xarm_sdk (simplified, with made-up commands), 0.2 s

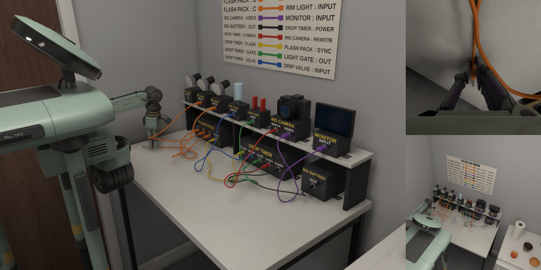R 544 370 21, -8 7 -99, -68 -73 0, 12. Base. Camera -32 -965 630, 50 78 -37, 83 -56 -6
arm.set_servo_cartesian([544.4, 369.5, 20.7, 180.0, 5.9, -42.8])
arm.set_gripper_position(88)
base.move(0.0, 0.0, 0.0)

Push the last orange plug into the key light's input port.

arm.set_servo_cartesian([543.7, 374.5, 36.7, 179.9, 5.9, -42.8])
arm.set_gripper_position(0)
